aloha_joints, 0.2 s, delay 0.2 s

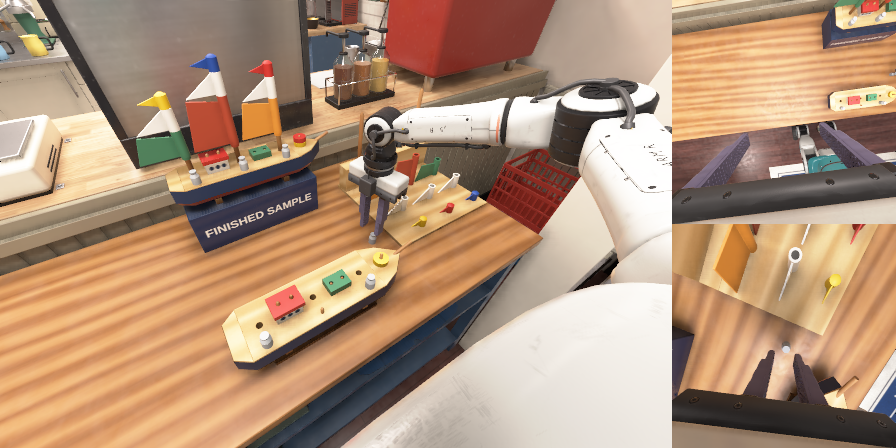R joints 93 55 -109 79 -84 73 -82, 516 -388 58, 0 1 -100, -97 -25 0, 35. L joints 151 30 -123 64 134 -115 28, 433 270 517, 0 0 -100, 0 -100 0, 128. Torso joints 364. Base. Head -32 44. Camera 139 -44 547, 61 -38 -69, -53 -85 0
[2.635, 0.531, -2.145, 1.118, 2.345, -2.012, 0.497, 1.00, 1.617, 0.957, -1.911, 1.374, -1.474, 1.281, -1.425, 0.27, 0.364, 0.000, 0.000, 0.000, -0.563, 0.768]

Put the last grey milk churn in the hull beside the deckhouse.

[2.636, 0.531, -2.145, 1.118, 2.344, -2.012, 0.497, 1.00, 1.600, 0.963, -1.913, 1.356, -1.480, 1.265, -1.447, 0.27, 0.364, 0.000, 0.000, 0.000, -0.560, 0.766]
